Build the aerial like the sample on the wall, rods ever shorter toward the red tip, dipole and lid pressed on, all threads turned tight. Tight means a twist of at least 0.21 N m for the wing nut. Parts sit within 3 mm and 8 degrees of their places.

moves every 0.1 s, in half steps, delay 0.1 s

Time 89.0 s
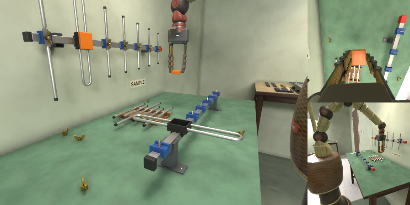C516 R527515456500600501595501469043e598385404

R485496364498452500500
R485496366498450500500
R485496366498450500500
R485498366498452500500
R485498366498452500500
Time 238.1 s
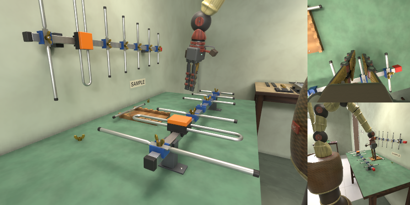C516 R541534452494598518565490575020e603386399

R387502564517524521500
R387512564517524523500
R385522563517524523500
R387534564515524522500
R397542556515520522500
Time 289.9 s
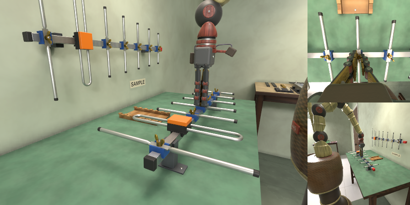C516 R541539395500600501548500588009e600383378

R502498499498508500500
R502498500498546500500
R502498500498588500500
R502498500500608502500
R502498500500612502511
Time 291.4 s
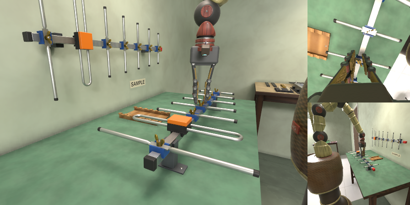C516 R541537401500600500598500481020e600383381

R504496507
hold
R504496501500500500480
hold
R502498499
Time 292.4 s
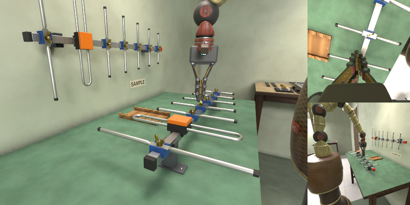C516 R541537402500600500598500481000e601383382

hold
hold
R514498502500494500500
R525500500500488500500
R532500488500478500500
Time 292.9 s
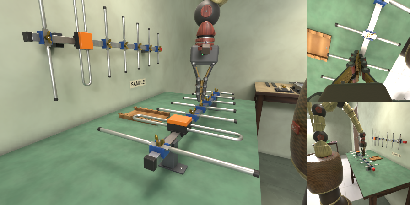C516 R542537402500600500599500484000e601382381

R528498472500470500500
R514498446500470500500
R499500430500472500500
R492498436500472500500
R489498456498474500500
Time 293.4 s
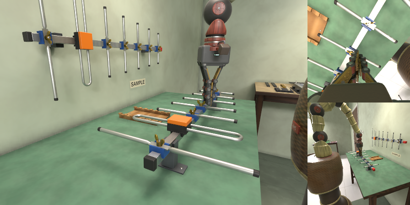C516 R546537390500600501600500509000e603381376

R470498486498474500500
R453496513498474500500
R450496535500474502500
R458496549500474502500
R481496559500474502500
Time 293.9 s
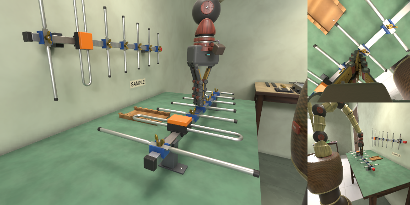C516 R536538391500600500595500532000e598383376

R499494562500474502500
R521496555502474500500
R537496542502474500500
R542496515502472500500
R543498486502472500500
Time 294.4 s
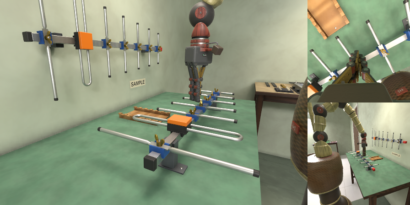C516 R539537404500600500584500554000e598384382

R544498456500474500500
R546498440500474498500
R537496443500474498500
R521498458500474500500
R491500471498474500500
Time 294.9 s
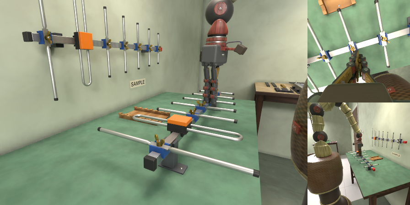C516 R549537392500600501568500573000e604380377

R460498479498474500500
R440496493500474500500
R438496509500474500500
R446496532500474500500
R461496548500474502500
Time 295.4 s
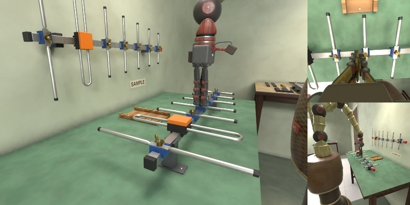C516 R537538390501600500548499588000e598383375

R482496555500474502500
R503496552500474502500
R526496536500474502500
R544496515502474500500
R564498494502474500500
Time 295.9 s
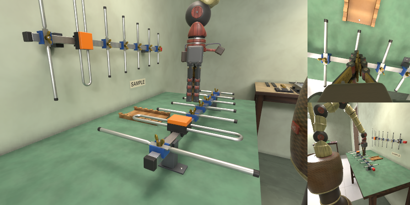C516 R535537402500600499526501597000e597385382

R573498480500474500500
R566498478500474500500
R544496480500474498500
R512498470500474498500
R484498457500474498500
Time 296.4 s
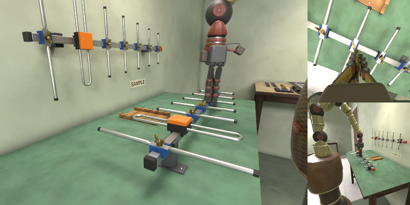C516 R550537397499600500502500600000e605380379

R462500455500474500500
R446496468500472500500
R439496488498474500500
R442496508498474501500
R453496529500474502500
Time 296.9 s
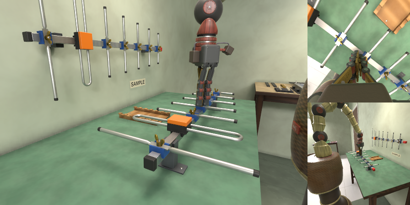C516 R537537389501600500478500597000e599383375

R468496543500474502500
R495496542500474502500
R522496537500474502500
R554496530502474500500
R573496529502474500500
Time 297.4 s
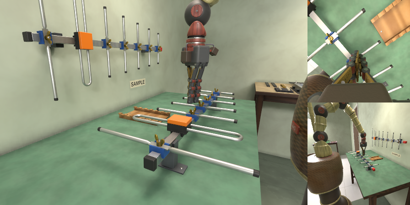C516 R534537399500600499455500589000e596385380

R566496523500474500500
R550498515500474500500
R531500485500474498500
R516498454500474498500
R497496439502472499500
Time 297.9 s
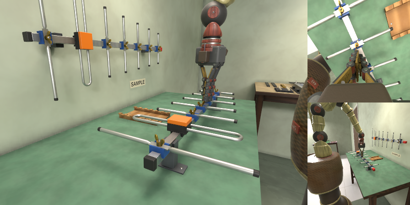C516 R547538400500600500435500576000e603381381

R480496439500474500500
R461496451500474500500
R451498467500474500500
R455498489498478501500
R470496505498486501520
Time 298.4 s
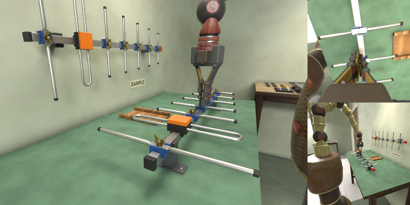C516 R539538388501600501418500558000e599382375

R492496508
R507496506500502502500
hold
R506496501
R504496501500502500500
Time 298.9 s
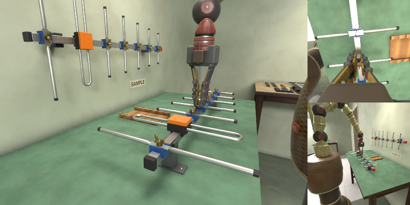C516 R537537389500600500417500555013e598383375

hold
hold
hold
R510496511500510500500
R515496522500520500488
R519494530500524500500
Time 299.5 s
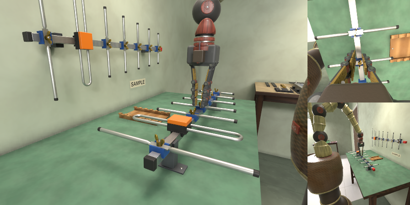C516 R538537390500600500419500558020e598383376

R518494527500526500500
R512496518500544502500
R505496505500564500500
R502496500500570500500
R500496498500568500500
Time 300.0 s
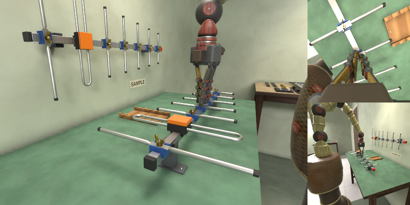C516 R541537395500600500445500583006e600382378

R502498500500566500500
R502498500500566500500
R502498500500566500500
R502496500500566502500
R502496500498566501500
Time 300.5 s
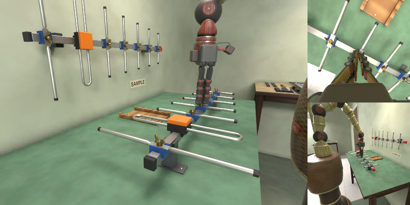C516 R540537395500600501503499600006e600382378

R502496500498566500500
R502498500500566500500
R502498500500566500500
R502498500500566502500
R502498500500564502500
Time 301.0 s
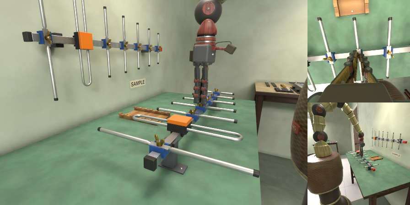C516 R540537395500600500560500580008e600382378

R502498500500550500500
R502498500500534500500
R502496500500484500500
hold
hold
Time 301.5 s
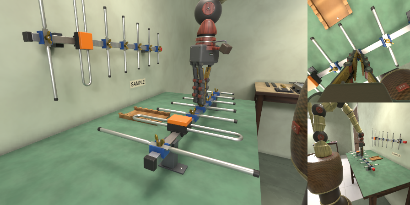C516 R540537395500600501580500560008e600382378

hold
hold
R502496500500502502517
hold
hold
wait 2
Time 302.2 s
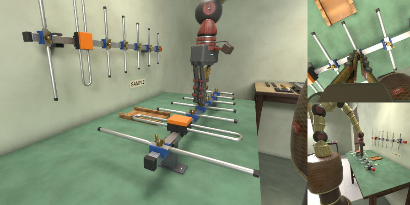C516 R540537395499600501577500563009e600382378

hold
hold
hold
R504492501500500500540
R504482501500500500540
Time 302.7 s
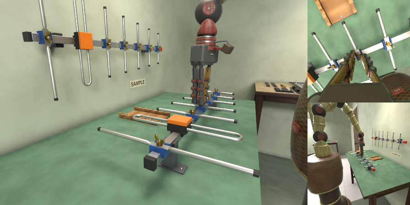C516 R540537395499600500578500563024e600382378

R504458499500498500540
R509426498500498500540
R526402488500500500540
R550394474498502500540
R572406461498500500534
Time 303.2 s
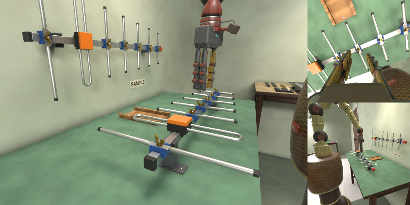C516 R543520393499600501577500563050e610374375

R584430455
R572460463
R545482477
R523496489
hold
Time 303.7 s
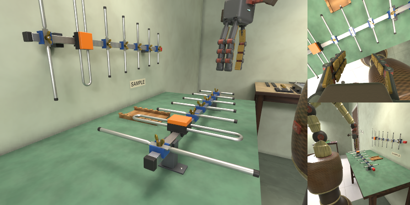C516 R559507384499600500577501564080e633364368

hold
hold
hold
hold
hold
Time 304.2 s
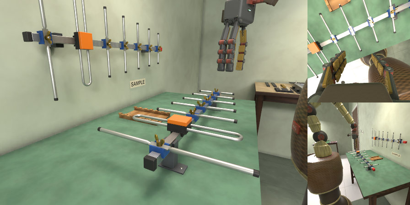C516 R560508384499600500577500564080e633364367

R502498500
hold
hold
hold
hold
hold
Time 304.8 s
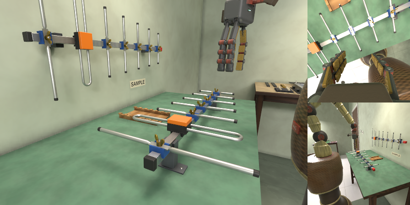C516 R560508384500600500577500564080e633364368

hold
hold
hold
hold
hold
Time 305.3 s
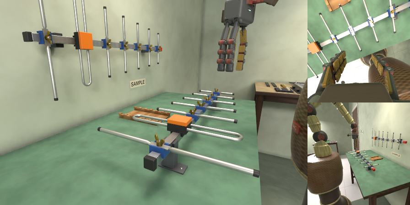C516 R560508384500600500577500564080e633364368

done
